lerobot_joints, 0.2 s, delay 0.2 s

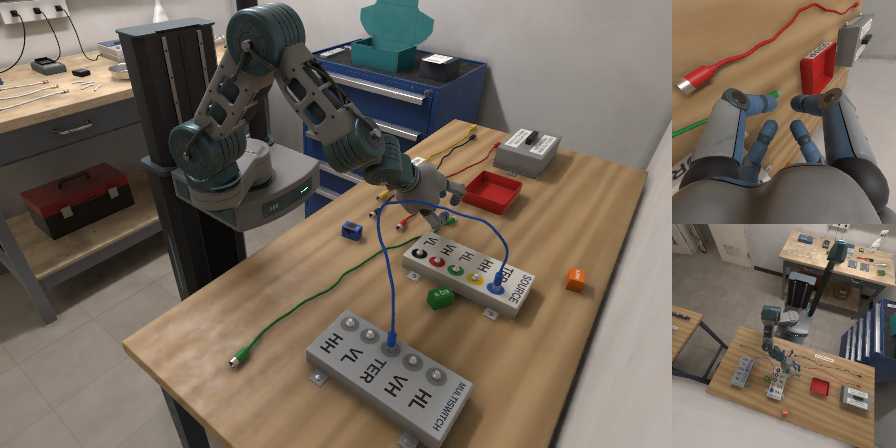R joints 61 -73 28 114 -44 7 1, 518 172 73, 19 75 -64, 82 24 53, 32, tips 0 -25 158, 25 0 157, 0 26 157, -26 0 158. Torso joints 583. Base. Camera 816 -606 583, -49 65 -58, 79 62 2
{"j1.pos": 61.0, "j2.pos": -73.0, "j3.pos": 28.2, "j4.pos": 114.3, "j5.pos": -44.0, "j6.pos": 6.5, "j7.pos": 1.2, "grip.pos": 20, "thumb_x.pos": 0.0, "thumb_y.pos": -25.4, "thumb_z.pos": 157.6, "index_x.pos": 25.4, "index_y.pos": 0.0, "index_z.pos": 157.3, "middle_x.pos": 0.0, "middle_y.pos": 25.7, "middle_z.pos": 157.3, "ring_x.pos": -25.7, "ring_y.pos": 0.0, "ring_z.pos": 157.7, "t1.pos": 583.2, "forward.pos": 0.0, "left.pos": 0.0, "turn_left.pos": 0.0}

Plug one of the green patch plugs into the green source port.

{"j1.pos": 58.4, "j2.pos": -74.3, "j3.pos": 32.5, "j4.pos": 112.6, "j5.pos": -41.3, "j6.pos": 2.6, "j7.pos": 0.5, "grip.pos": 20, "thumb_x.pos": 0.0, "thumb_y.pos": -25.4, "thumb_z.pos": 157.6, "index_x.pos": 25.4, "index_y.pos": 0.0, "index_z.pos": 157.3, "middle_x.pos": 0.0, "middle_y.pos": 24.9, "middle_z.pos": 157.4, "ring_x.pos": -25.7, "ring_y.pos": 0.0, "ring_z.pos": 157.8, "t1.pos": 582.8, "forward.pos": 0.0, "left.pos": 0.0, "turn_left.pos": 0.0}
